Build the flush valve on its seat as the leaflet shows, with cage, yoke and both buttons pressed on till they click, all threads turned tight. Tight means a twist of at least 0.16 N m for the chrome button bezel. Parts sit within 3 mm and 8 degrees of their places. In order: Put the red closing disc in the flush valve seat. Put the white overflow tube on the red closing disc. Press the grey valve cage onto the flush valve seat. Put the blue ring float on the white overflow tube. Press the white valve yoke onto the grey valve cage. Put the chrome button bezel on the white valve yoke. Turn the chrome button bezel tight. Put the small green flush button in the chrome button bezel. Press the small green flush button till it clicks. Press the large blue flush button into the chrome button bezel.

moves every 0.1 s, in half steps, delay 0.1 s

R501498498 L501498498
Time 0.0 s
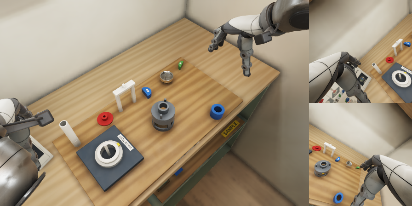C554 R550605356500600500449500586104t509490633i525612635m507613635r489613631e645585333 L437604297500600500552500414104t509510633i525388635m506387635r489387631e414589201

R500500496
R494504489496500505500
R487512480487500510500e499512504
R476518467481500516500e502514501
R469526453472500521500e503520499
R461528440461502528500e505528498
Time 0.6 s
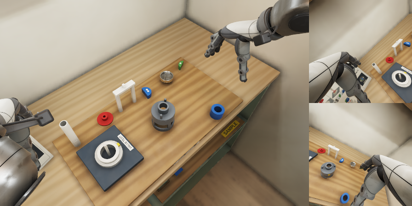C554 R546608350491599489448505585104t509490633i525612635m507613635r489613631e645588332 L437604297500600500552500414104t509510633i525388635m506387635r489387631e414589201

R455526429450506534500e503536497
R450520418437510540500e511544494
R449508411423516543500e507548492
R450492414412524543500e515552489
R453476422400530542500e514558486
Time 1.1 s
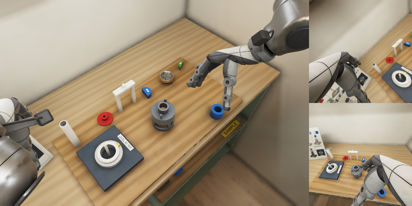C554 R533612330462576448449530581104t509490633i525612635m506613635r489613631e647596331 L437604297500600500552500414104t509510633i525388635m506387635r489387631e414589201

R459458441385536541500e518562481
R466444472372544536500e521564478
R476434508360548533500e521566474
R486432540351548529500e520570471
R501438569343546527500e517572468
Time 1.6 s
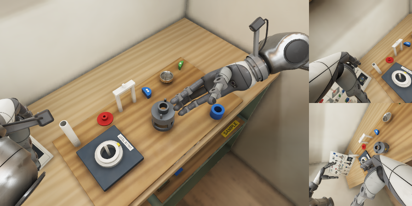C554 R520597319425484436453581535104t509490633i525612635m506613635r489613631e652610326 L437604297500600500552500414104t509510633i525388635m506387635r489387631e414589201

R514448591335542526500e513574466
R527462605331536526500e509572465
R537482609331528526500
R541502602333522527500
R540526591333520527500
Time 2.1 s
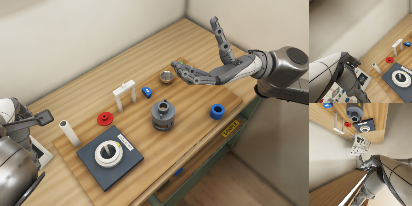C554 R526583351430448549430533437104t509490633i525612635m506613635r489613631e657629317 L437604297500600500552500414104t509510633i525388635m506387635r489387631e414589201

R531550574341520521500e488546482
R522570554357522513500
R514582531374522502500
R510584513391524494500e479504509
R512582496403524485500e478500513
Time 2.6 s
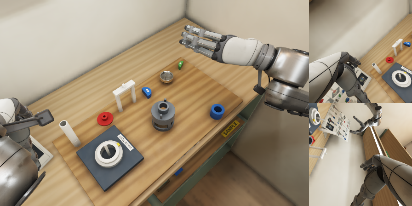C554 R533601368445528579421451463104t509490633i525612635m506613635r489613631e655634315 L437604297500600500552500414104t509510633i525388635m506387635r489387631e414589202

R516578481413524481500e479494515
R521572469423522478500e483488517
R522564461432522477500e483486517
R526556456441520475500e485486516
R528548455450518474500e486488514
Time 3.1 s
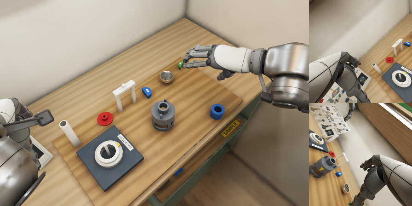C554 R538624361469585542412458520104t509490633i525612635m506613635r489613631e651633318 L437604297500600500552500414104t509510633i525388635m506387635r489387631e414589202

R528538455458516477500e484490513
R529528460464514477500e487490512
R527522465469512479500e487490512
R522516470477510482500e487492510
R518510477484508485500e493494508
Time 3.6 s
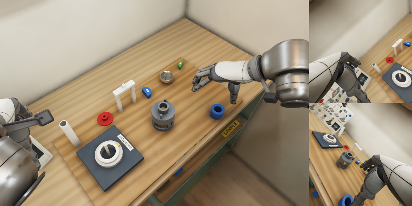C554 R547636348494600507411491545104t509490633i525612635m506613635r489613631e649631320 L437604297500600500552500414104t509510633i525388635m506387635r489387631e414589202

R512506485491504490500e493494506
R508502490493502495500e494498504
hold
R501498498
hold
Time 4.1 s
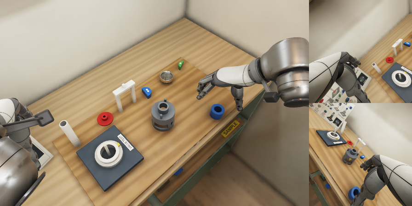C554 R549638345500600499412500548104t509490633i525612635m506613635r489613631e648630321 L437604297500600500552500414104t509510633i525388635m506387635r489387631e414589202

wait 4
R501496496
hold
hold
hold
B505500500
B516500500
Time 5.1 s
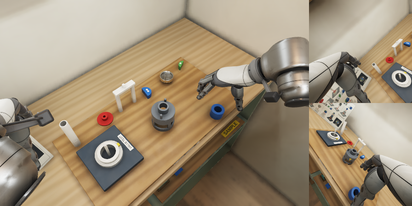C554 R549637345500600500412500548104t509490633i525612635m506613635r489613631e648630321 L437604297500600500552500414104t509510633i525388635m506387635r489387631e414589202

B527500500
B532500500
B530500500
B520500500
hold
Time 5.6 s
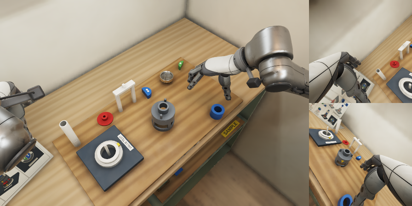C554 R541638358500600499412500548104t509490633i525612635m506613635r489613631e640630334 L429605311500600499552499414104t509510633i525388635m506387635r489387631e406589214

hold
hold
hold
hold
hold
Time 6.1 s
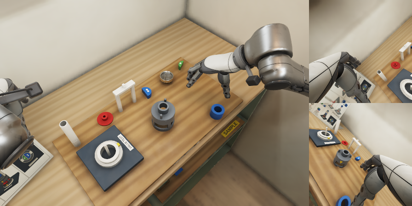C554 R542637357500600500412500548104t509490633i525612635m506613635r489613631e640630334 L429604310500600500552500414104t509510633i525388635m506387635r489387631e406589214

hold
hold
hold
hold
hold
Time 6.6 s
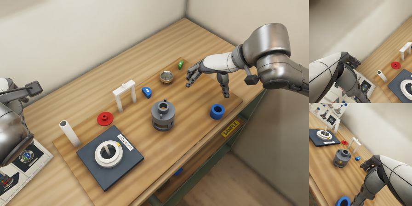C554 R542637357500600500412500548104t509490633i525612635m506613635r489613631e640630334 L429604310500600500552500414104t509510633i525388635m506387635r489387631e406589214

Rr500493501
Rr499465497
Ri501500500r499435471
Rr500442448
Rr500469446
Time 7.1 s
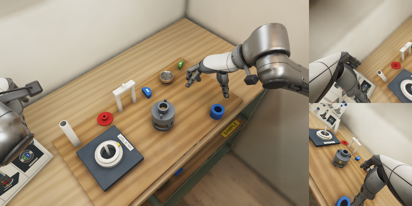C554 R542637357500600500412500548104t509490633i525612635m506613635r489559616e640630334 L429604310500600500552500414104t509510633i525388635m506387635r489387631e406589214

Rr501493472
hold
Rr501500496
R493492497t501505501i500496501m500497500
R474480494t501508501i500493501m500493500
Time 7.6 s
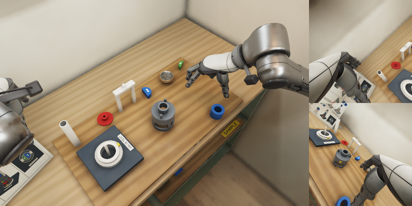C554 R542637357500600500412500548104t509490633i526612635m506613635r489543573e640630334 L429604310500600500552500414104t509510633i525388635m506387635r489387631e406589214

R449470493t502511500i500490500m500490500
R422468491t502510500i500490500m500489500
R404468488t502510500i500491499m500489500
R396472487t502509500i500491500m500490500
R394478486t502510500i500490500m500490500
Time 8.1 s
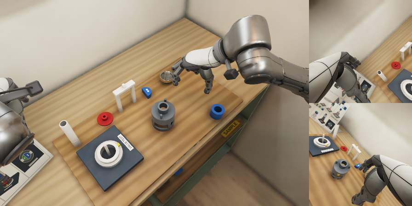C554 R526631356500600499412501548078t511504634i526598636m506599635r489543571e623627341 L429604310500600500552500414104t509510633i525388635m506387635r489387631e406589214

R396484485t502511500i500489500m500489500
R394488486t502510500i500489500m500489500
R394494486t502510500i500489500m500489500
R394500486t501508500i500495500m500495500
R394506486t500502500i500495500m500495500
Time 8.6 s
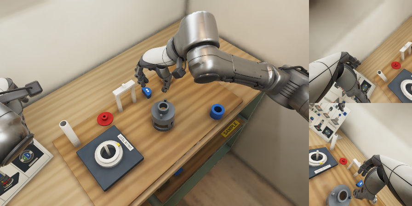C554 R494627353501600499412501548043t514521634i526580636m506581635r489543571e589622345 L429604310500600500552500414104t509510633i525388635m506387635r489387631e406589214

R395516489t500502500
R399526488t500505499i500495499m500496499r500500499
R406540489t500499500i500499500m500499500r500501500
R414556490t500501500i500499500m500499500
R428570493t500510498i499495499m500495499r500500498
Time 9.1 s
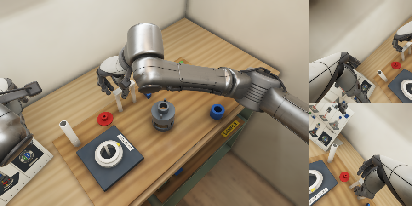C554 R466635350501600499412501548035t514525634i526576635m506577635r489544571e567621339 L429604310500600500552500414104t509510633i525388635m506387635r489387631e406589214

R448584495t500501500i500501500m501500500r500499500
R469586496
R487570499t499494501m500503501r500500501
R498546499
R503524499
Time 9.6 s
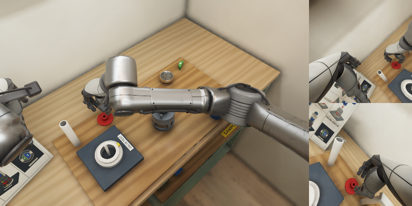C554 R455653349501600499412501548034t515526634i526576635m507576635r490543571e562628334 L429604310500600500552500414104t509510633i525388635m506387635r489387631e406589214

hold
hold
R504498501
hold
hold
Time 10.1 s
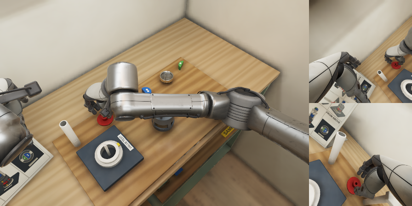C554 R454656349500600500412500548036t514525634i526577635m507577635r490543571e562630333 L429604310500600500552500414104t509510633i525388635m506387635r489387631e406589214

hold
hold
hold
R504498500
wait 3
R504512501
R506524502t500501500i500499500m500498500
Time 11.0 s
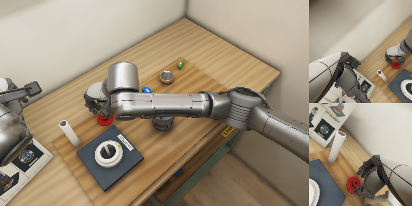C554 R455657349500600500412500548036t514525634i526577635m507577635r490543571e563631333 L429604310500600500552500414104t509510633i525388635m506387635r489387631e406589214

R506530502t501505500i500495500m500495500
R504528500t501508500i500492500m500491500
R503518499t502510501i500489500m500490500
Rt502510501i500489500m500489500
Rt501508500i500495500m500495500
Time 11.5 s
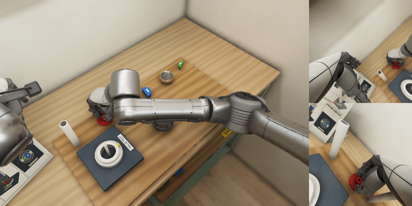C554 R455663350500600500412500548021t515532634i526569636m507568635r489543571e564634332 L429604310500600500552500414104t509510633i525388635m506387635r489387631e406589214

Rt500502499i500499499m500499499
Rt501509496i499495498m500496497r500500499
Rt502517494i498491497m500492496r500500497
R503496499502500501500t502522492i498489496m500489495
R503478497t502521493r500500497
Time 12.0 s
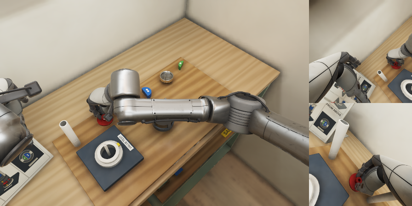C554 R455663350500600500412500548013t516535634i526565635m507564635r490543569e564634332 L429604310500600500552500414104t509510633i525388635m506387635r489387631e406589214

R505456493t502521493i498489496r500500497
R507432477t501514496i498492498m499494498r500500497
R512420458t501515496r500500497
R518422438t501516495r500501497e490474509
R521432424t501518494i498490496m500492496r500501497
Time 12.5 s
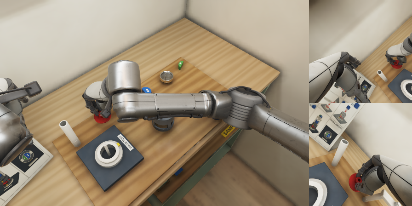C554 R457647342499600501412499548013t516535634i525566636m507564635r490544564e563629334 L429604310500600500552500414104t509510633i525388635m506387635r489387631e406589214

R525448415t502520493i498489496m500491496r500501497
R525460409t502521493i498488496
R525474409499500497500t502521493m499491496r500501498
R523486414t502521493r499502499
R515500439t502520493
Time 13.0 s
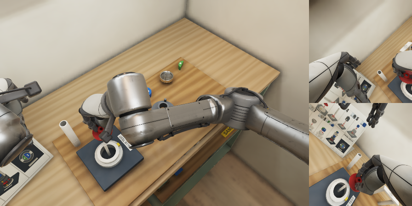C554 R463638319499600501413499549013t516536634i525565636m507564635r489546560e559630332 L429604310500600500552500414104t509510633i525388635m506387635r489387631e406589214

R509510467t501520493
R506510485t501520493
R505504493t501514496i499491497m500494498
Rt500514496
R503498497t500514496
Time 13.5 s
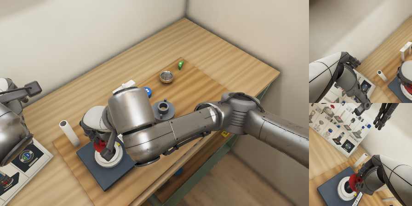C554 R464640314500600500413500549013t516535634i526565636m507564635r489547560e559632330 L429604310500600500552500414104t509510633i525388635m506387635r489387631e406589214

Rt501514495
Rt501515495i498492497
Rt501515495
Rt500515495
Rt500515495
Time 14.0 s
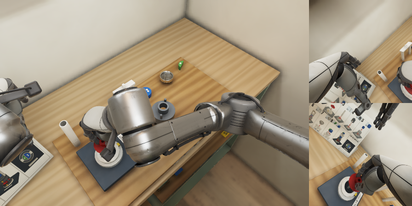C554 R464640314500600500413500548013t516535634i525565635m507564635r489547560e559632330 L429604310500600500552500414104t509510633i525388635m506387635r489387631e406589214

Rt500514495
Rt500514495
R503504499t500514495
R504512501t500515496
R504520501t500515496
R503526499t500514496
R503538499t500515495
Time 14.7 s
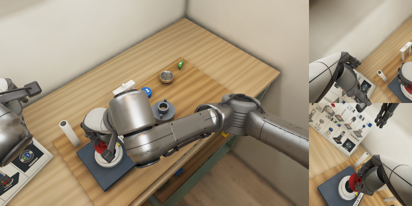C554 R464642314500600500412500548013t516535634i525565635m507564635r489547560e560633330 L429604310500600500552500414104t509510633i525388635m506387635r489387631e406589214

R503544499t500515495
R503540499t500515495e516516498
R503528499t500514496
R504514500t500514496
Rt500514496
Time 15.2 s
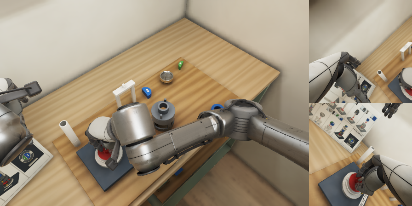C554 R464653314500600500413500548013t516535634i525565635m507564635r489547560e563638329 L429604310500600500552500414104t509510633i525388635m506387635r489387631e406589214

R503498499t500514495
Rt500514495
Rt500511497i499494498m500496498
Rt500504499i500498499m500499499
Rt500499500i500501500m500501500
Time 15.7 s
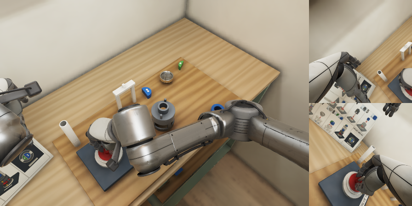C554 R464653314500600500413500548014t516535634i525565635m507564635r489547560e563638329 L429604310500600500552500414104t509510633i525388635m506387635r489387631e406589214

hold
Rt500499500i500501500m500501500
Ri500501500m500501500
Rt500497500i500503500m500503500
Rt499495500i500505500m500507500r500499503
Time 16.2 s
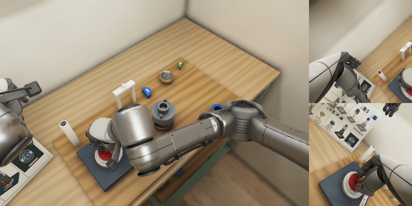C554 R464653314500600500412500548018t516533634i526567635m507566635r489547560e563638329 L429604310500600500552500414104t509510633i525388635m506387635r489387631e406589214

Rr500499506
Rt500498500i500503500
Rr500499506
Rr501499505
Rr501498504
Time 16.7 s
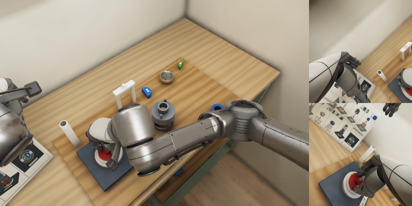C554 R464653314500600500412500548028t515528634i526572635m507573635r489545568e563638329 L429604310500600500552500414104t509510633i525388635m506387635r489387631e406589214

hold
Rr500499501
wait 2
R503476499t499496500i500504500m500504500 L489484496500508500500
R502452501t499494500i500506500m500506500 L471474493500518500500
R501436498t499495500 L442480488500534500500
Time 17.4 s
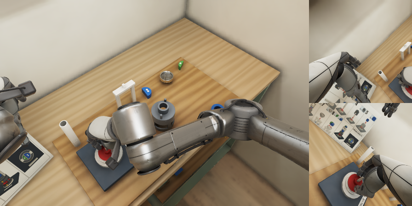C554 R464650314500600500413500548032t515527634i526575635m507575635r489543571e563637329 L427602310500600500548500412104t509510633i525388635m506387635r489387631e406589213

R497432501 L424494485500544500500
R475428509 L432510486502538501500
R450430519e450434506 L456520491502524501500
R429442528e449414510 L480514496502512501500
R415456535e449412504
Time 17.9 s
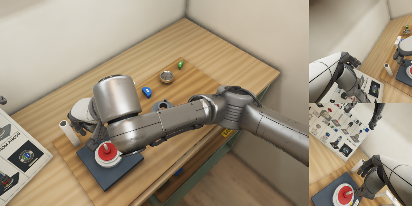C554 R456632317501600500413500548039t514523634i526578635m507579635r489543571e554625331 L411604307500600500520500402104t509510633i525388635m506387635r489387631e405589203

R408472537e450414495 L504498500
R413488535e452434485
R443504525
R471516512
R491512505
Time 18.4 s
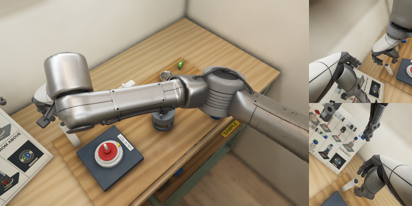C554 R435629325502600500412501548039t514523634i526578635m507579635r489543571e541606329 L411604307500600500519500402104t509510633i525388635m506387635r489387631e405590202

R499506502
hold
R503500499
hold
hold
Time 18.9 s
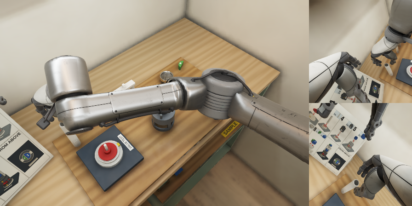C554 R434630326500600500413500548039t514523634i526578635m507579635r489543571e541607328 L411604307500600500519500402104t509510633i525388635m506387635r489387631e405590202

hold
hold
hold
L505496498
L507496498
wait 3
R503516499
